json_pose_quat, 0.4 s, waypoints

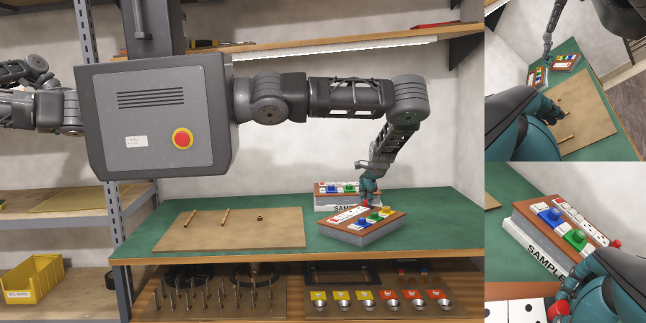R 477 -549 70, -1 0 -100, 99 15 -1, 10, tips 15 35 123, 24 63 125, 5 57 123, -10 43 56. L 261 381 418, 2 1 -100, -18 98 0, 96, tips 15 12 123, 21 -106 124, 4 -106 125, -13 -107 122. Base. Camera -923 -302 538, 97 13 -21, 12 -99 -8
{"right": {"position": [0.477, -0.549, 0.070], "rotation": [0.003, -0.653, -0.757, 0.005], "gripper": 0.010, "thumb": [0.015, 0.035, 0.123], "index": [0.024, 0.063, 0.125], "middle": [0.005, 0.057, 0.123], "ring": [-0.010, 0.043, 0.056]}, "left": {"position": [0.261, 0.381, 0.418], "rotation": [0.010, -0.091, 0.996, 0.003], "gripper": 0.096, "thumb": [0.015, 0.012, 0.123], "index": [0.021, -0.106, 0.124], "middle": [0.004, -0.106, 0.125], "ring": [-0.013, -0.107, 0.122]}, "base": [0.000, 0.000, 0.000]}

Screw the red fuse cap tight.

{"right": {"position": [0.476, -0.547, 0.068], "rotation": [0.007, -0.784, -0.621, 0.009], "gripper": 0.000, "thumb": [0.017, 0.059, 0.113], "index": [0.022, 0.048, 0.120], "middle": [0.005, 0.050, 0.120], "ring": [-0.010, 0.042, 0.056]}, "left": {"position": [0.261, 0.382, 0.419]}}
